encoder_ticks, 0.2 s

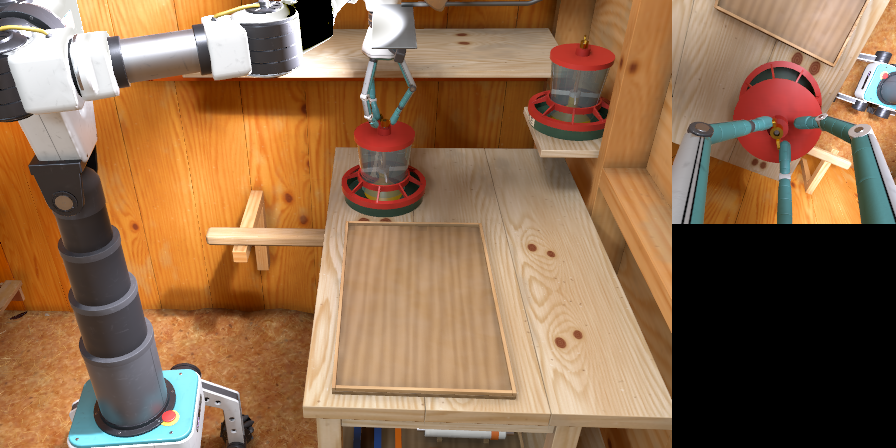R joints 93 -5 -91 65 92 -90 -97, 623 161 199, 0 0 -100, -97 23 0, 29, tips 0 -22 200, 18 11 200, -17 11 200. Torso joints 446. Base. Camera 449 -1154 840, 4 82 -57, 100 -7 -2
3101,1994,1015,2786,3098,1024,941,29,0,-22,200,18,11,200,-17,11,200,446,0,0,2048

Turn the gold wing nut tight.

3105,1988,1006,2785,3106,1031,1321,29,0,-21,199,18,11,199,-18,10,199,447,0,0,2048
